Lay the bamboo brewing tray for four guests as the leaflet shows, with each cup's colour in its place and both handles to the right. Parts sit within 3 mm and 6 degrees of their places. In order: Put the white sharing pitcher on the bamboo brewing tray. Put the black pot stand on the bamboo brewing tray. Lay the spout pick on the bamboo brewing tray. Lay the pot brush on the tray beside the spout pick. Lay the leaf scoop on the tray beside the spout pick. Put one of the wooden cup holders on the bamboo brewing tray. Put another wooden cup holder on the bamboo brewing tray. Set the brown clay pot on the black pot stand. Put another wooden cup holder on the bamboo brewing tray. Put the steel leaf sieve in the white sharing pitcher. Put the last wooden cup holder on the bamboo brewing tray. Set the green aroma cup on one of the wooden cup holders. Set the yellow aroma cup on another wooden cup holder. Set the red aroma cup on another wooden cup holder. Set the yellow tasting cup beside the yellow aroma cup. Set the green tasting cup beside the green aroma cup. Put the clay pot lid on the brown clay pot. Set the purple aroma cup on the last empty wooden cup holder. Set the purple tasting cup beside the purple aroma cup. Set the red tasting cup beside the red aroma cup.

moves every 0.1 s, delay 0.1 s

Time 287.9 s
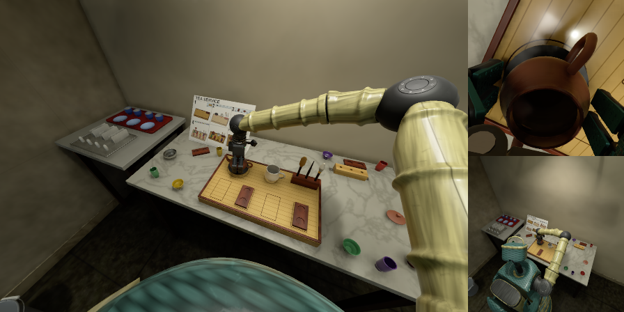C542 R506645392500600499489499401104e595536329

R500476500e504489494
R502470500e505487493
R509468501e510485490
R519471502500501500500e516486488
R537481503e527492485
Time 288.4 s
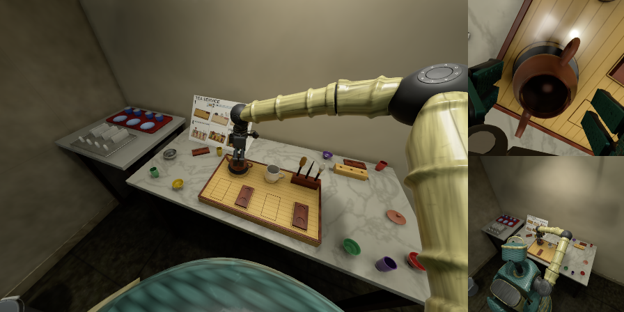C542 R508632392500600499489499401104e598530325

R552492505500502500500e535498483
R559499506e538503482
R560502506500502500468e536504482
R559503506500502500500e535505481
R558502506500502500500e532506482
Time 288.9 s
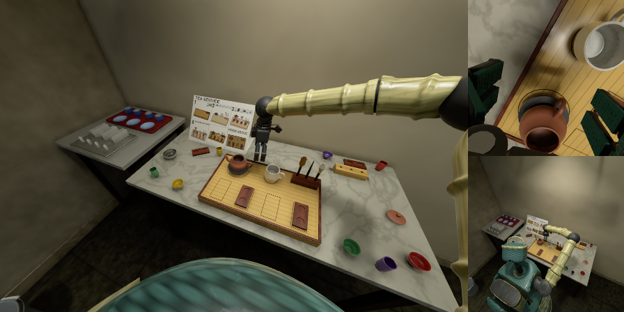C542 R535628395499600499485499401101e617529316

R560503506499502499500e530506481
R560503506500503499500e529506481
R559504506500503500500e528507481
R559504505e525507482
R559505506500502499500e523509483
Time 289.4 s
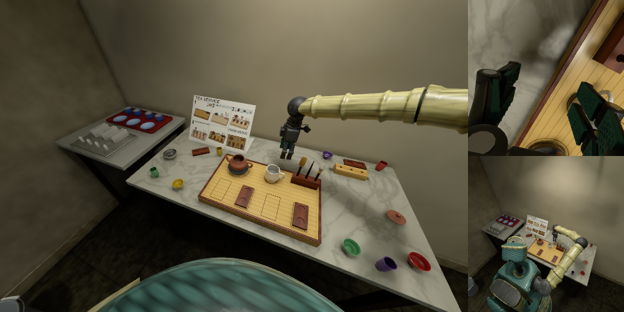C542 R569629399499600499481499402072e634532305

R559506506500502499500e522511484
R559507506500502499500e520511485
R558507506500502499500e518511486
R557508506500502500500e516512488
R558509506500502500500e515513489
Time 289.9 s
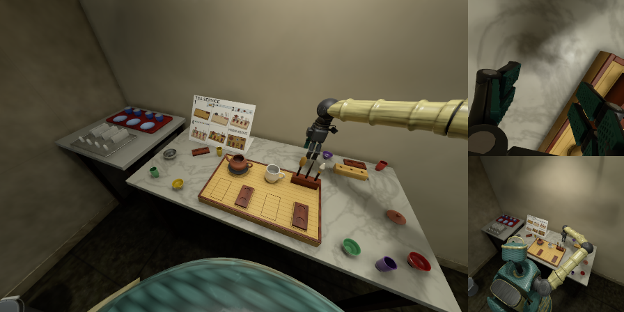C542 R602633402499600499478499403072e646539296

R558510507500502499500e513514490
R558511506500503499500e510513493
R557512506e509515494
R558511506501502499500e508515496
R558511506501502499500e507518498
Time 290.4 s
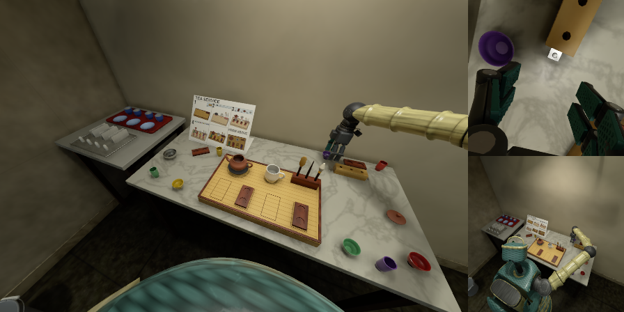C542 R634639406499600498474498404072e653547292

R557510506501502499500
R555512506500502499500
R553512506500502499500e499520507
R544513506501502499500
R535514503
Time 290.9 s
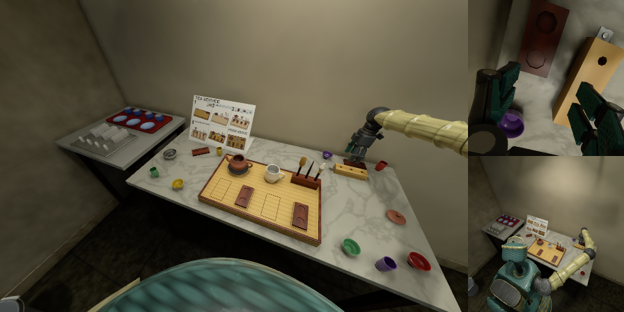C542 R666646409499600498470498405072e654557293

R521513503
R510511501500501499500
R502505502
R499501501
hold
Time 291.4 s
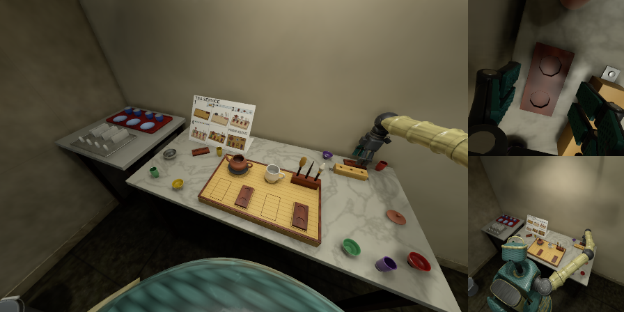C542 R677652410499600499468499405072e653564296

hold
hold
hold
R498499500
hold
hold
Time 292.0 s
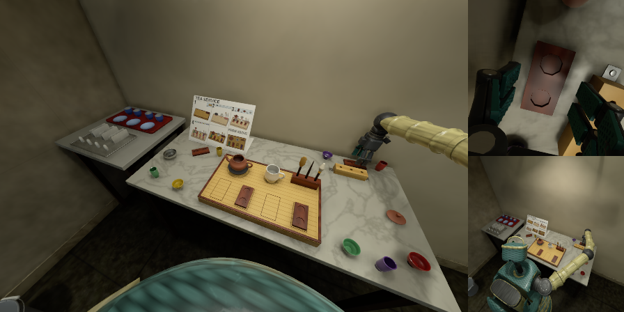C542 R676652410500600499468499405072e653563296

hold
R499505501
R498510501
R498514500
R499515500e501512500
R499513500e501512500
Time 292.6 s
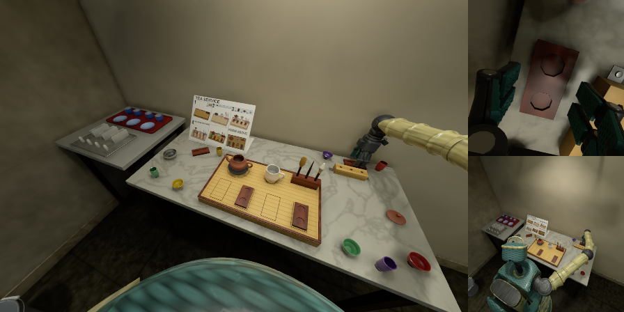C542 R676656410500600499468499405072e652565297

R500510500e500507500
R499505500e499501501
R499501500
hold
hold
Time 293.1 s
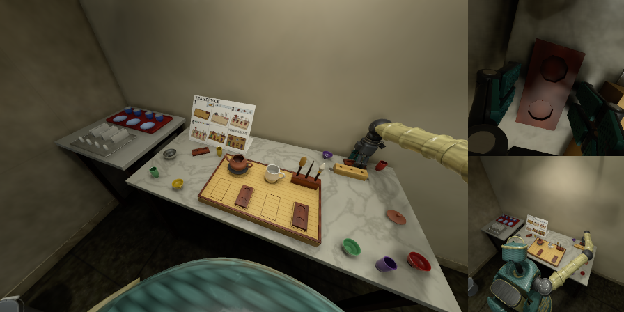C542 R676660410500600499468499405072e652568297

hold
hold
hold
R500499499
hold
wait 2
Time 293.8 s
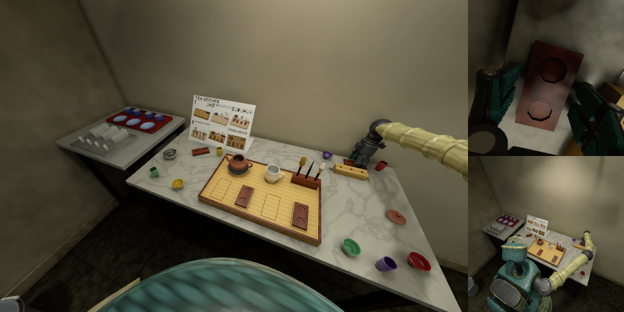C542 R676660410500600499468499405072e652568297

R499500500500499500473
hold
hold
hold
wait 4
R500493500
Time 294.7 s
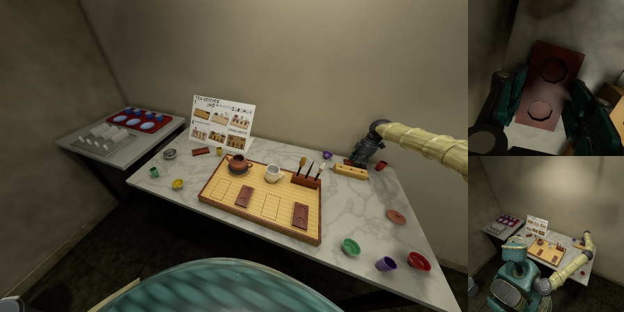C542 R676661410500600499469499405054e652568297

R499485500
R497473498
R493465494500498500500
R484458486500495500500e513473479
R475459477500492500500
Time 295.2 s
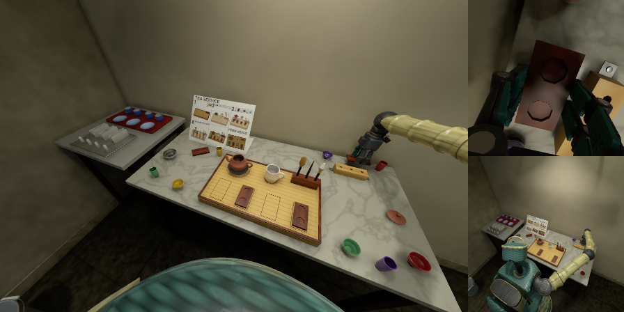C542 R674648408500600499471500404054e654561294

R466467468500488501500
R459478462499486501500e519476462
R455487460499485501500e517482464
R455494459499485501500e515487467
R455498458498485501500e513491470
